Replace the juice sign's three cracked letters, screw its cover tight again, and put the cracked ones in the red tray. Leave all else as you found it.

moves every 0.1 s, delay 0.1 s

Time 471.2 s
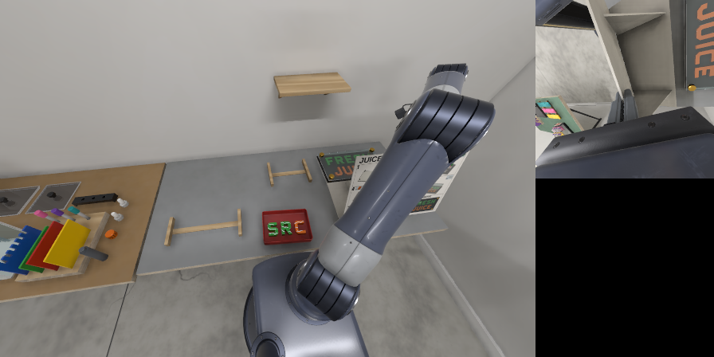C552 R625606362505592462487538591003e572543319 E492552

R501527507491500499500
R498523505493500499500
R498517503495500499500
R499512500
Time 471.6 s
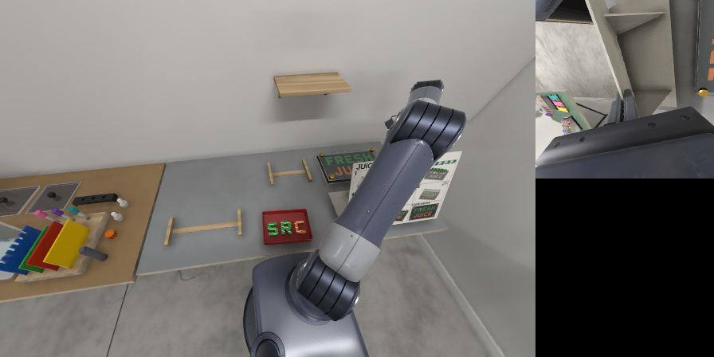C552 R626617365507587452488549586003e574551326 E492552

R499510499
R499505499
hold
hold
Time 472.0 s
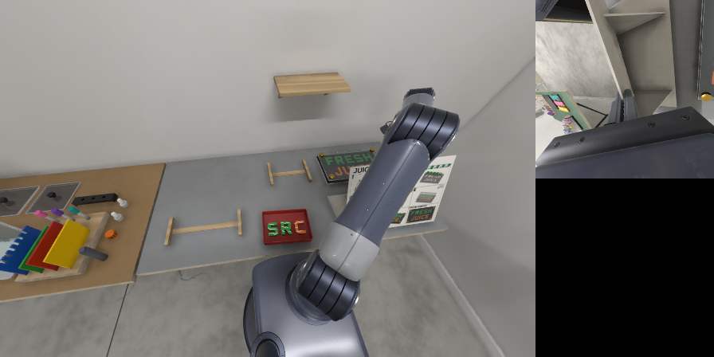C552 R626621365507587451488550586003e575552326 E492552

hold
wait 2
R498498498
R497498498
hold
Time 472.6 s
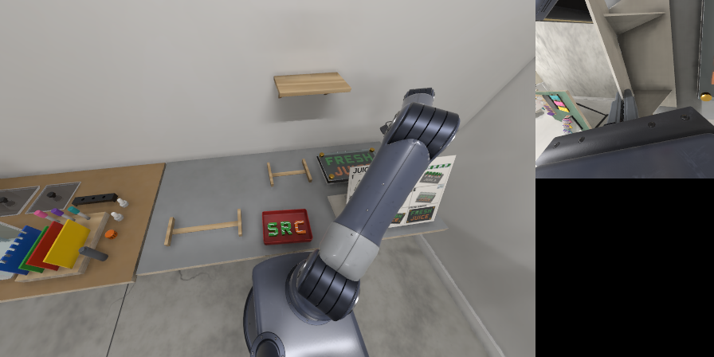C552 R626621365507587451488550586003e574551326 E492552

hold
hold
R500500499
R500501499
R500502499
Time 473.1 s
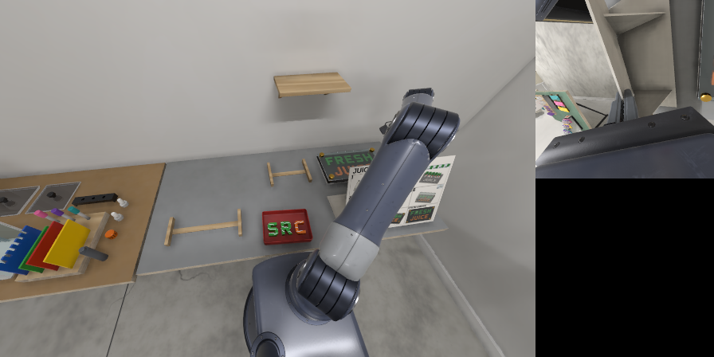C552 R626622365507587451488550586003e575551326 E492552

R500502499
R500502500
R500502500
R499499499
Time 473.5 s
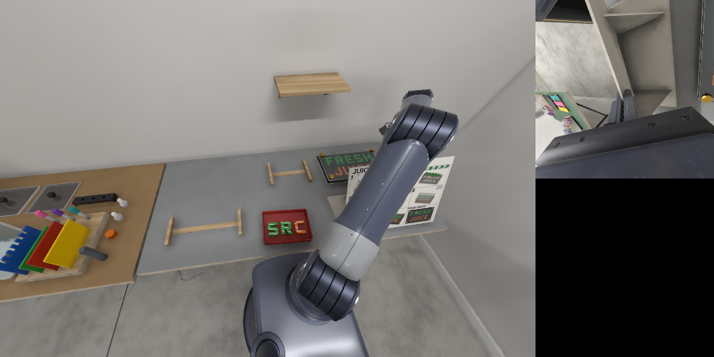C552 R626622365507587450488550586003e575552327 E492552

hold
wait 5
R500500499500500500540
R500500499500500500540
R500500499500500500540
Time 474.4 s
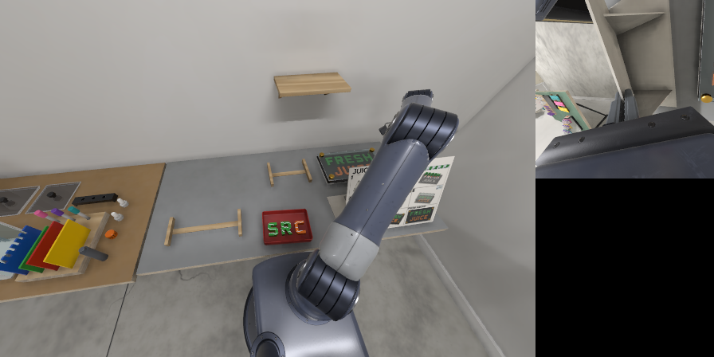C552 R626623365507587450488550586013e575552327 E492552

hold
hold
hold
hold
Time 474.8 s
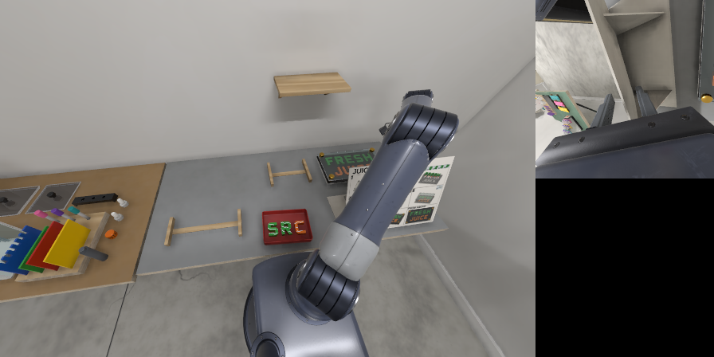C552 R626623365507587450488550586044e575552327 E492552

hold
R499498500
R499493504503500500500
R498486508506500501500
R497476512509500501500
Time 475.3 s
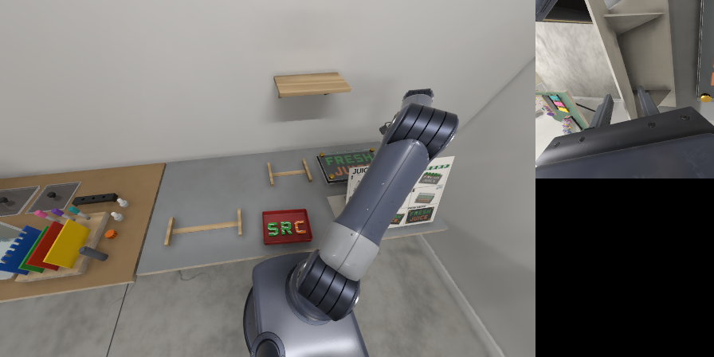C552 R626621366507588453488548587044e574551326 E492552

R495470512511500502540
R491465498514500502540
R487463480516500502540
R484461470517500502540
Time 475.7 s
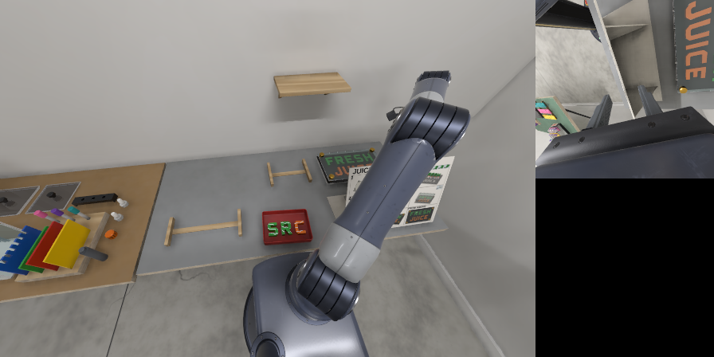C552 R623607368504595470486531594059e569540315 E492552

R483462469516500502540
R485466472514500502538
R488471477512500502500
R491478483509500502500
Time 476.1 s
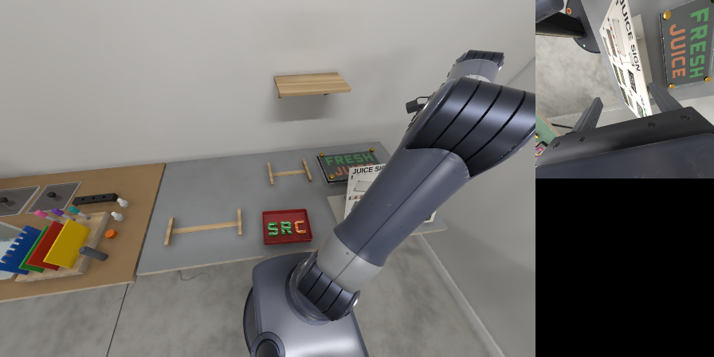C552 R616592356502600493486507599095e558527296 E492552

R494486488506500501500
R497493494
hold
hold
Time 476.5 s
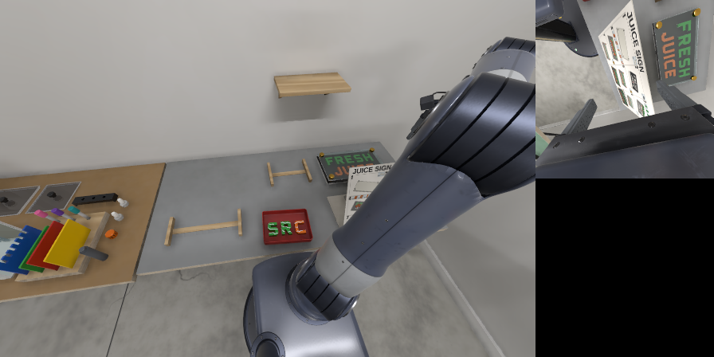C552 R614587351500600500485500599110e555525291 E492552

hold
hold
hold
R500500500
